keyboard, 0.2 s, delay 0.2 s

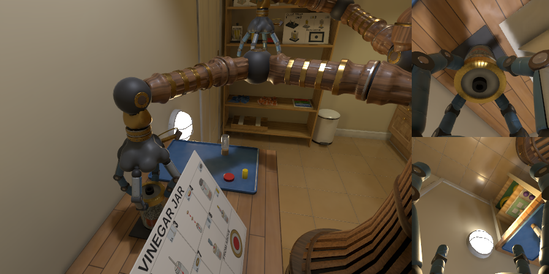R 274 226 1263, 0 100 0, -50 0 -87, 195, tips 0 -110 179, 109 0 179, 0 109 179, -109 0 179. L -167 452 486, -1 100 0, 100 1 -9, 79, tips 0 49 178, 49 0 178, 0 -50 178, -50 0 178. Base. Camera 586, -1 50 87, 100 2 0

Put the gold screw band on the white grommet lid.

L> r2 x15
